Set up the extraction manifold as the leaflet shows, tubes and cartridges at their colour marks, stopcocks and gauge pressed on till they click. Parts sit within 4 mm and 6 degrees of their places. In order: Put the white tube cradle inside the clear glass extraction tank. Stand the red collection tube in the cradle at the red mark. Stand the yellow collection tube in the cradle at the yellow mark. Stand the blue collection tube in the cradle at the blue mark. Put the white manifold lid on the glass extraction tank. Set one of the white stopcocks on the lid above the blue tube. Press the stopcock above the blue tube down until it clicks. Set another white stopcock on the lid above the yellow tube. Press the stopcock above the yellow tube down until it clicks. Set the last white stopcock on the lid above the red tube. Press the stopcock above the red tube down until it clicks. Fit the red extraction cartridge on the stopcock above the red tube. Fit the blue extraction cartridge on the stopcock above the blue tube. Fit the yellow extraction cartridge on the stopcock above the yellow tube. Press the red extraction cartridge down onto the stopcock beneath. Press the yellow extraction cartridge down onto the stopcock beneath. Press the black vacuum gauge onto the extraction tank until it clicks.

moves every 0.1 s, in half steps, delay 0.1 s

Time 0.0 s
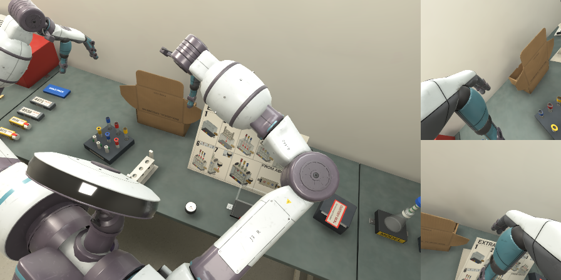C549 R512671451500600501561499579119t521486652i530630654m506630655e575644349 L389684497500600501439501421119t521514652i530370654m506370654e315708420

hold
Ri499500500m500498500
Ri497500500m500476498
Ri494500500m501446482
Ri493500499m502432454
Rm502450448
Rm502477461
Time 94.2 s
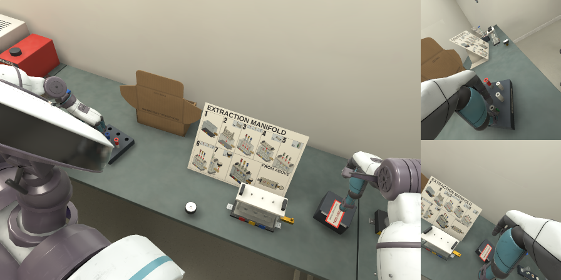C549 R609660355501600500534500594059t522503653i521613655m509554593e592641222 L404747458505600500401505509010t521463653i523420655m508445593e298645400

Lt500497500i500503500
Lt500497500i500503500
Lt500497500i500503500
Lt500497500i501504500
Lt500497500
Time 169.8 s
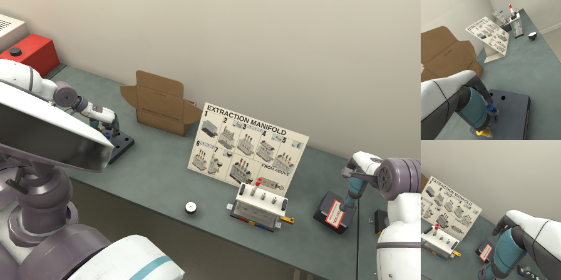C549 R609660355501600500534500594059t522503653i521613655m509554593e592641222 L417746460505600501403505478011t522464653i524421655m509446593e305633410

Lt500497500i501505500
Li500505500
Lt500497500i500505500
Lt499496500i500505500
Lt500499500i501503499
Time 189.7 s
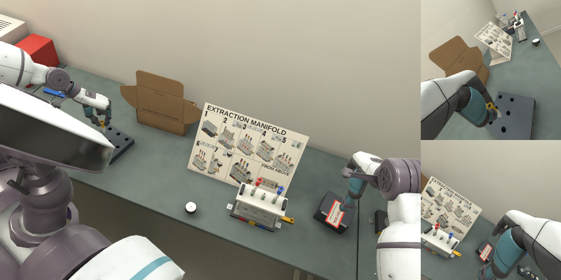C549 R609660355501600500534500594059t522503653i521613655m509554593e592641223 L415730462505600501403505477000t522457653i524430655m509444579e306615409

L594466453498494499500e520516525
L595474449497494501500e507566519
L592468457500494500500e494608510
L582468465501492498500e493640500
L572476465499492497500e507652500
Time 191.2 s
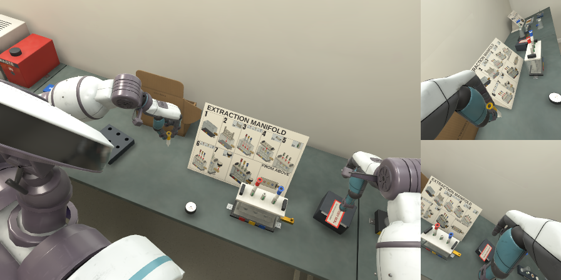C549 R609660355501600500534500594059t522503653i521613655m509554593e592641222 L486704430505600502410505457000t522457653i524430655m509444579e350693426

L591464458501492498500
L590464460500490500500
L590464460500490500500
L591462458500492500500
L590464456501492498500
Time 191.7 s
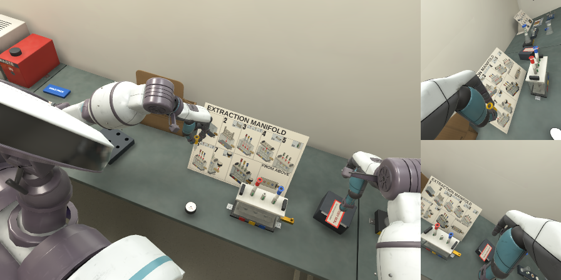C549 R609660355501600500534500594059t522503653i521613655m509554593e592641222 L511694420505600501414505450000t522457653i524430655m509444579e387701431

L587466456503492499500
L587468454502492501500e622482495
L588468452500492500500
L588472452501492498500
L589478450501494498500
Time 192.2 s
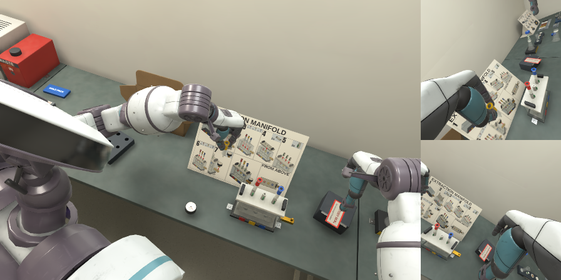C549 R609660355501600500534500594059t522503653i521613655m509554593e592640222 L535686408505600502418505443000t522457653i524430655m509444579e422698431

L588480447501494498500
L589488443501494498500e591456487
L587500442501494498500e575424510
L583512444501494498500e562412518
L573530449498494499500e551420514
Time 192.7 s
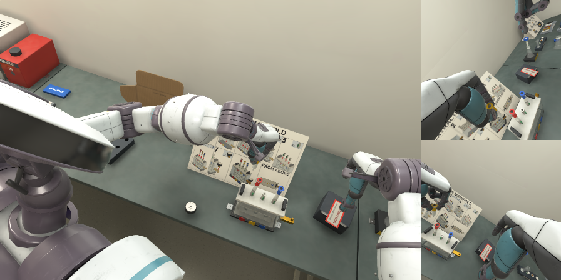C549 R609660355501600500534500594059t522503653i521613655m509554593e592641222 L560683393504600503422505438000t522457653i524430655m509444579e449687427

L558550458498496499500e532440509
L539562473e515464507
L519564486499498497500e499496502
L505556496e489520498
L499542502e487522499
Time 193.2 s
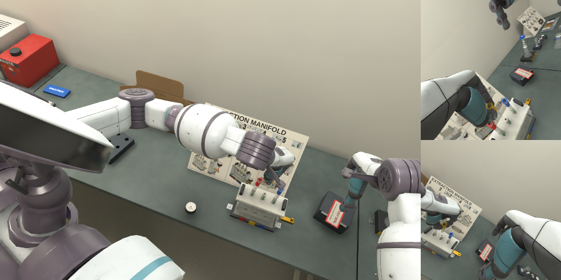C549 R609660355501600500534500594059t522503653i521613655m509554593e592641222 L572697384504600504424506435000t522457653i524430655m509444579e457674429

L499528502498500499500
hold
L500504500
hold
hold
hold
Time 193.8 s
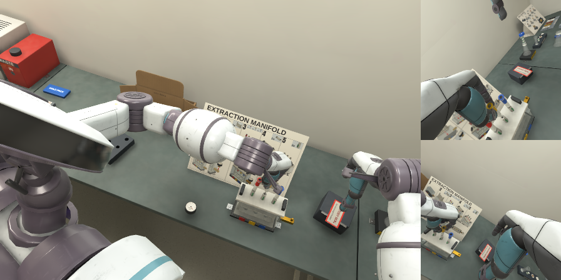C549 R609660355501600500534500594059t522503653i521613655m509554593e592641222 L572702385505600503424506435000t522457653i524430655m509444579e456678428

L498502499501500498500
L498504499500500496500
L498506499500500496500
L497504501500500496500
L498506499
L498510499
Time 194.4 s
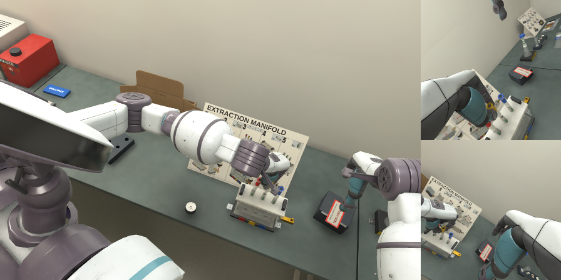C549 R609660355501600500534500594059t522503653i521613655m509554593e591641222 L571703385508600503424508435000t522457653i524430655m509444579e454679429

L500512500
L500512500
hold
L500502500
hold
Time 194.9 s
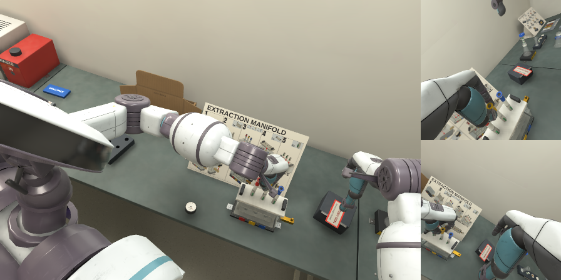C549 R609660355501600500534500594059t522503653i521613655m509554593e592641222 L571705385508600503424509435000t522457653i524430655m509444579e453681428

hold
hold
hold
L500504500
L500506500
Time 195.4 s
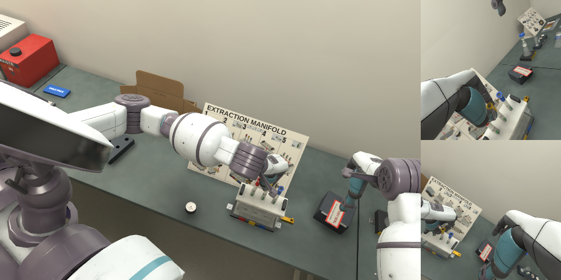C549 R609660355501600500534500594059t522503653i521613655m509554593e591641222 L571705385508600503424509435000t522457653i524430655m509444579e453681428

L500508500
L500506500
L500506500
L500504500
hold
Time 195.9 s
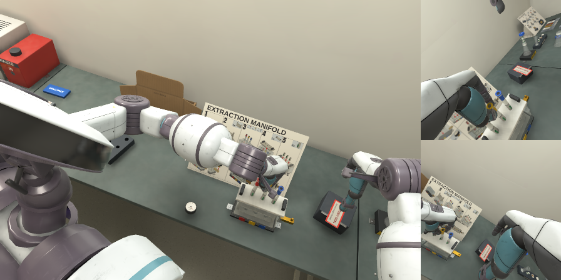C549 R609660355501600500534500594059t522503653i521613655m509554593e591641222 L571707385508600503424509435000t522457653i524430655m509444579e453681428

L500502500
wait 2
Lt500493498i501507497
Lt500501500i500501500
Li500499500
Lt500501500
Lt500501500i500499500
Lt500501500
Lt500505500i499495500m500500501
Lt500509500i499489499m500499504
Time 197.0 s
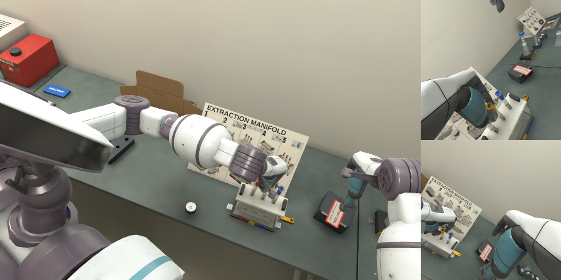C549 R609660355501600500534500594059t522503653i521613655m509554593e591641222 L571707385508600503424509435004t522460653i524427655m509444579e453682428

Lt500507500i499491499m500502508
Lt500503500m500501505
Lt500499500m500501508
Lm500500507
hold
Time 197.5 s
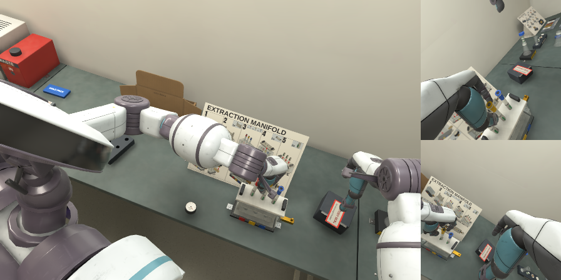C549 R609660355501600500534500594059t522503653i521613655m509554593e591641222 L571707385508600503424509435015t521466653i523418654m509446588e453682428

hold
hold
L500486500
L500470500
L502452501e512472508
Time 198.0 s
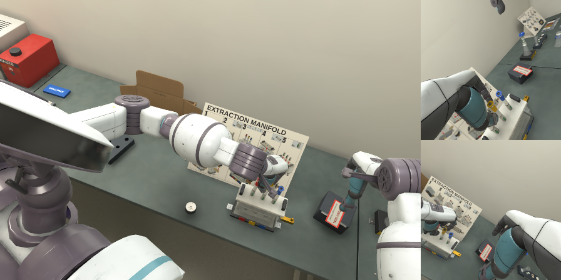C549 R609660355501600500534500594059t522503653i521613655m509554593e592641222 L571705385508600503424509435014t522466653i523418654m509446592e453681428

L503448507e513466509
L509462523501500503500
L518486535500500507500
L518498535
L512500526500500504500
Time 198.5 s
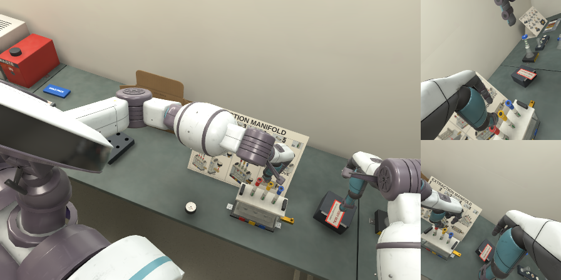C549 R609660355501600500534500594059t522503653i521613655m509554593e592641222 L574697390505600503424506435014t522466653i523418654m509446592e456675430

L505500515
hold
hold
hold
hold
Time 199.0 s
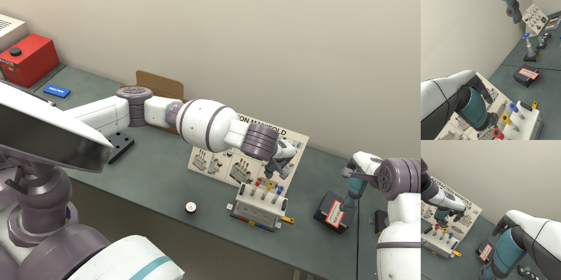C549 R609660355501600500534500594059t522503653i521613655m509554593e592641222 L575696392504600503424505435014t522466653i523418654m509446592e456674430

L485502493
L469502485
L460500481
L456498479e481502511
L456500479
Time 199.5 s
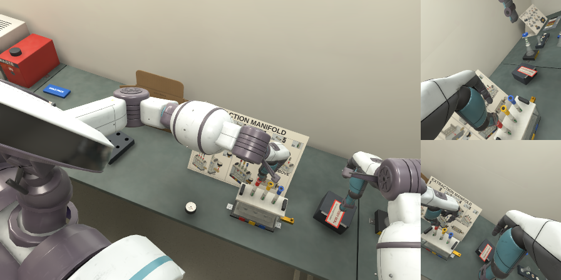C549 R609660355501600500534500594059t522503653i521613655m509554593e592641222 L568696389504600503424506435014t522466653i523418654m509446592e453675431

L458502480
L464506482
L473514487
L485518493
L494518498
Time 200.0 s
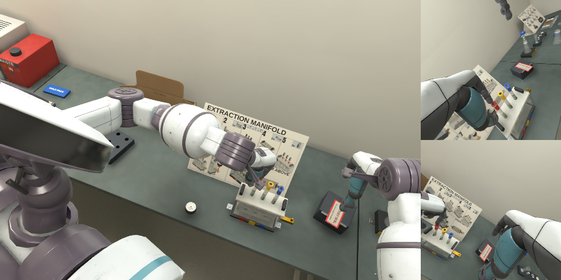C549 R609660355501600500534500594059t522503653i521613655m509554593e592641222 L559699385504600503424505435014t522466653i523418654m509446592e448678433

L500514500
L500510500
L497504498
L492504497
L491504496i500501501
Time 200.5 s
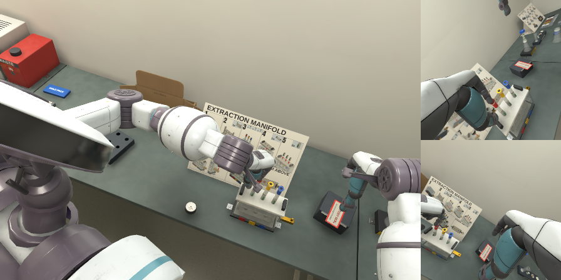C549 R609660355501600500534500594059t522503653i521613655m509554593e592641222 L558701384504600504424505435014t522466653i523418654m509446592e447679432

L491504496
L494508498
L498512499
L500516500
L500518500i500499500e496502500
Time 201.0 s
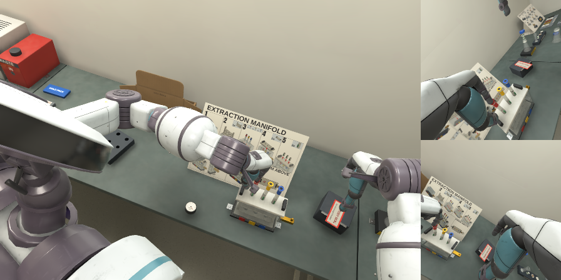C549 R609660355501600500534500594059t522503653i521613655m509554593e592641222 L556701384505600504424506435013t522466653i523419655m509446592e446680433

Le497500501
hold
L502514501i500497501
L502508501i499496501
L502506501i499495501
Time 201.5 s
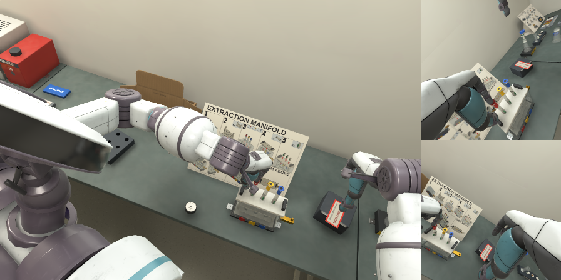C549 R609660355501600500534500594059t522503653i521613655m509554593e591641222 L556701384505600504424507435013t522466653i523420655m509446592e446679433

L502504501
L500502500
L500500500
L500496500
L500494500
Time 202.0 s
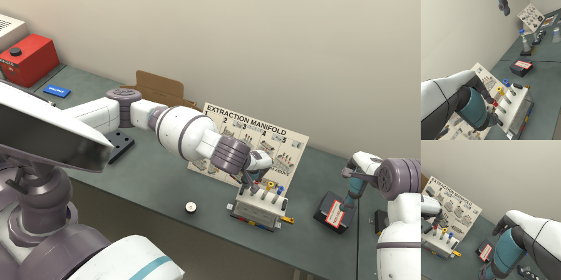C549 R609660355501600500534500594059t522503653i521613655m509554593e592641222 L556701384504600504424505435015t522466653i523416655m509446592e446679433

L500488500i500501500
L500486500i500502500
L500490500
hold
hold
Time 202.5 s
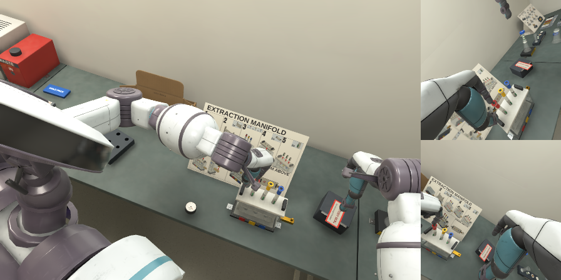C549 R609660355501600500534500594059t522503653i521613655m509554593e592641222 L556698384504600503424505435014t522466653i523418655m509446592e447678433

L515500495
L529498492
L537498490
L540500490e530490486
L537504490
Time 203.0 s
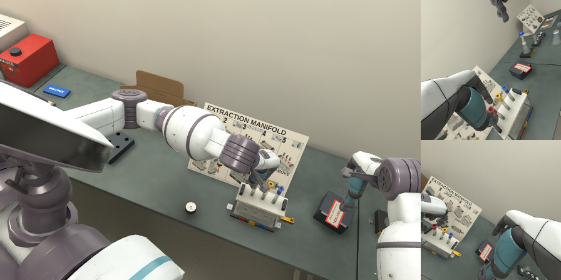C549 R609660355501600500534500594059t522503653i521613655m509554593e592641222 L562698382504600503424505435014t522466653i523418655m509446592e451678431

L529506492
L515512495
L504514500
L500512500
L498508499
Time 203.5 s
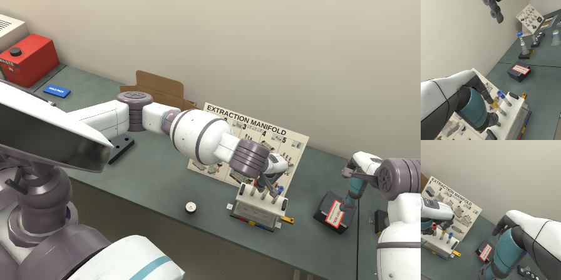C549 R609660355501600500534500594059t522503653i521613655m509554593e591640222 L568700381504600503424505435014t522466653i523418655m509446592e456677428

L496504500
L492502497i500500499
L492502497
L494504498
L496506500
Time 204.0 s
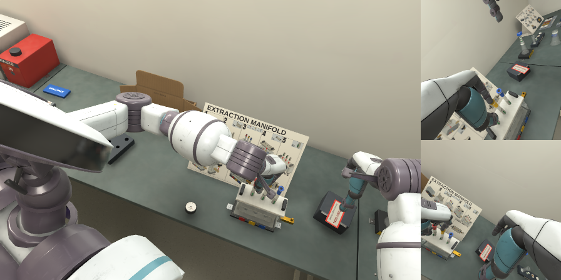C549 R609660355501600500534500594059t522503653i521613655m509554593e591640222 L566701380504600503424505435014t522466653i523418654m509446592e455678428

L498508499
L500510500
L500514500
Li500499501
hold
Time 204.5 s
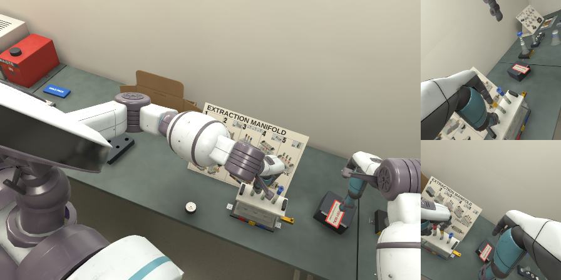C549 R609660355501600500534500594059t522503653i521613655m509554593e591640222 L566701380505600504424506435013t522466653i523420654m509446592e454679428

L502508501
L502504501i500497501
L503502499
L501500498
L500498500
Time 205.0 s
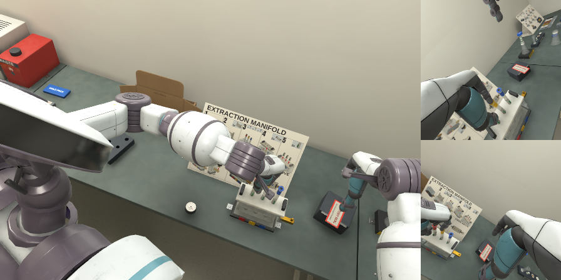C549 R609660355501600500534500594059t522503653i521613655m509554593e591641222 L566701380504600504424506435014t522466653i523418655m509446592e454679428

L500496500i499498501
L500494500i499499500
L500492500i500501500
L500488500e504488505
L500486500
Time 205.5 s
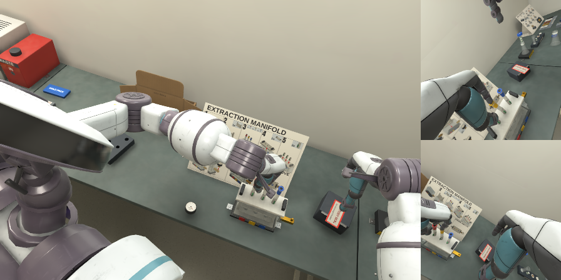C549 R609660355501600500534500594059t522503653i521613655m509554593e591640222 L566699380504600503424505435014t522466653i523417655m509446592e455678428

L500490500
hold
hold
hold
L494496510
L484492521
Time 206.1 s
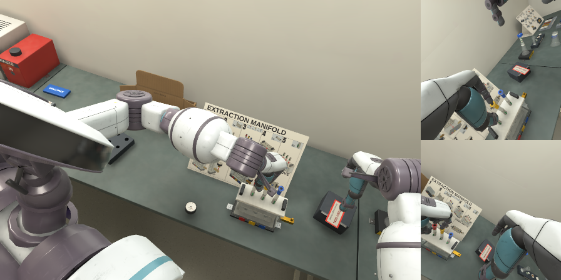C549 R609660355501600500534500594059t522503653i521613655m509554593e592641222 L566698380504600503424505435014t522466653i523418655m509446592e455677429

L476494530
L471498534
L473500530
L482500521
L491502511e487494509
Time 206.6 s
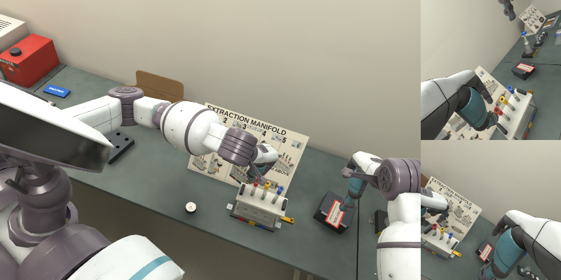C549 R609660356501600500534500594059t522503653i521613655m509554593e592641222 L560696388504600503424505435014t522466653i523418655m509446592e448677433

hold
hold
hold
hold
L509500489
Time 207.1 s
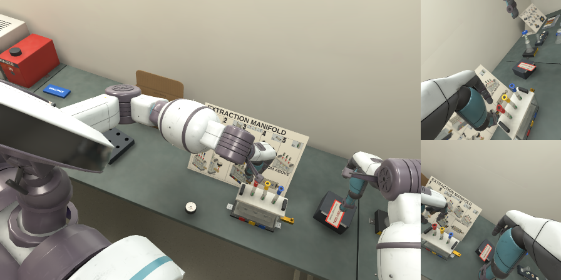C549 R609660355501600500534500594059t522503653i521613655m509554593e592641222 L558697389504600503424505435014t522466653i523418655m509446592e446676434

L518500479
L526500471
L527500470
L521510475
L511518486
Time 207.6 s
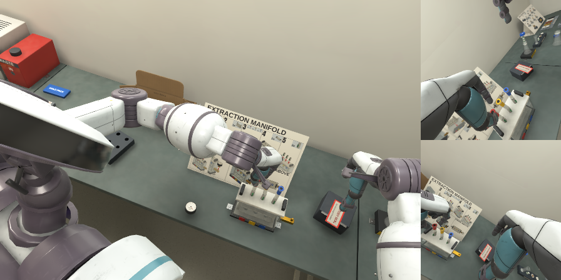C549 R609660355501600500534500594059t522503653i521613655m509554593e592641222 L563697383504600503424505435014t522466653i523418655m509446592e452676431

L506520494
L501516498
L500512500e496500502
L500508500
L501504498
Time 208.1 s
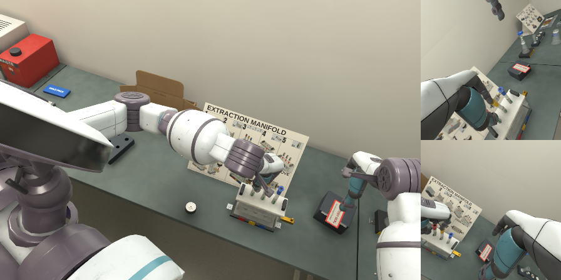C549 R609660356501600500534500594059t522503653i521613655m509554593e592641222 L565701382504600503424505435014t522466653i523418655m509446592e453678429

L502504497
L505504496i500500499
L505504496
L505508496
L501510498
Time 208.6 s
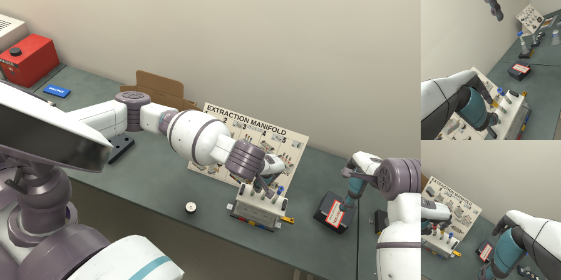C549 R609660355501600500534500594059t522503653i521613655m509554593e592641222 L566701381504600504424506435013t521466653i523419654m509446592e454678429

L500514500
L500518500
L502518501i499497502
L502516501
L502512501i499496502
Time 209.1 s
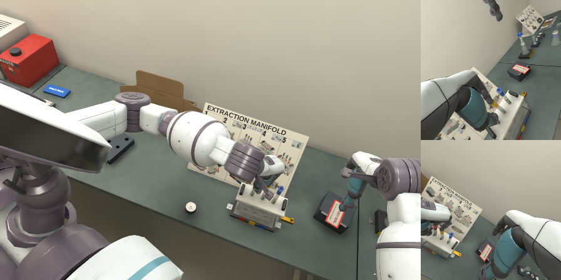C549 R608660355501600500534500594059t522503653i521613655m509554593e591641222 L566701381505600504424507435012t521466653i523421653m509446592e454679429

L502508501i499495502
L502506501
L502504501i499496501
L502502501
hold
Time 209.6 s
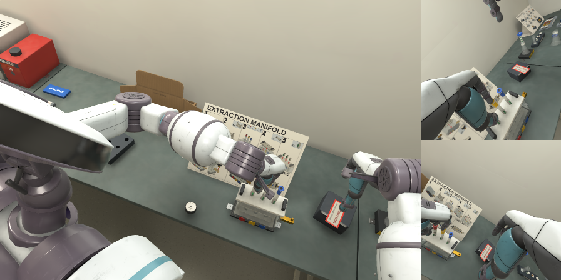C549 R609660355501600500534500594059t522503653i521613655m509554593e592641222 L566701381505600504424506435015t521466653i522416656m509446592e455678429

L500498500i500501499
L500494500
L500488500i500502499
L499486502
L499490502i500501500
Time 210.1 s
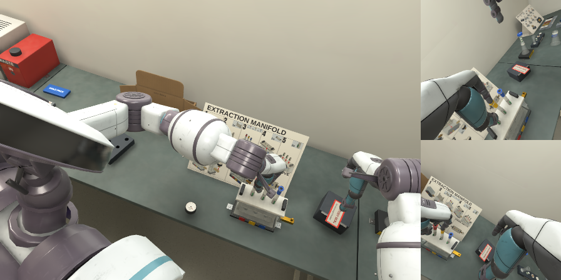C549 R609660355501600500534500594059t522503653i521613655m509554593e592641222 L566699381504600503424505435014t521466653i523417655m509446592e455678429

Li500501500
hold
hold
L493496507
L485492519e481490514
L476494530e470492521
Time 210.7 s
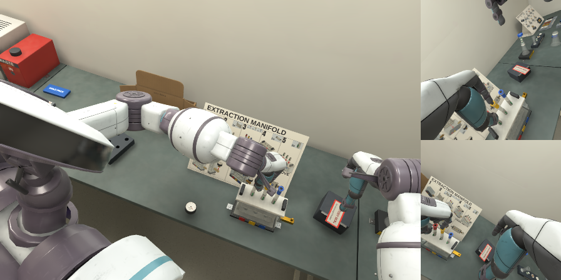C549 R609660355501600500534500594059t522503653i521613655m509554593e592641222 L565698381504600503424505435014t521466653i523418655m509446592e455677429

L471498534e463498521
L473504530e465502518
L482498521
L491500511
hold
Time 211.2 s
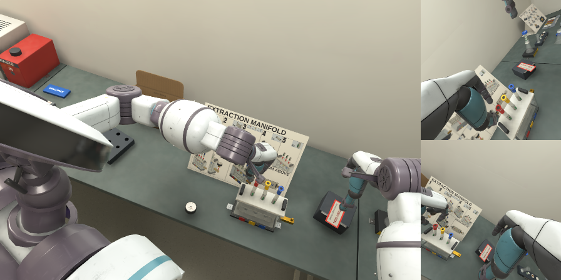C549 R609660356501600500534500594059t522503653i521613655m509554593e591640222 L559697389504600503424505435014t521466653i523418655m509446592e446676434

hold
hold
hold
L503500499500494500500
L505500496500488500500
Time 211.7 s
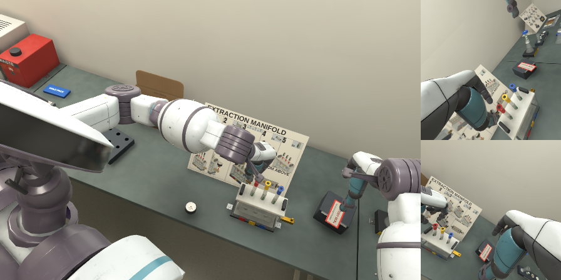C549 R609660355501600500534500594059t522503653i521613655m509554593e591640222 L559697389504600503424505435014t521466653i523418655m509446592e446676434

L507502493500484500500
L508500491500482500500
L507500493502482501500e528490490
L509500494502482501500e528478494
L509500494500482500500e527476496
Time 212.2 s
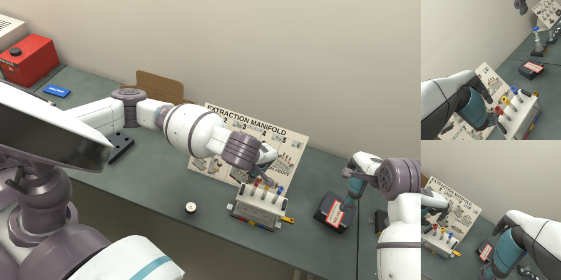C549 R609660355501600500534500594059t522503653i521613655m509554593e592641222 L560697388503600504434505425014t521466653i523418655m509446592e452676431

L506500494500482500500e525480495
L507500493500482500500e526480493
L509500494500482500500e527478491
L508500495502484501500e526478493
L507498493502484501500e525480490
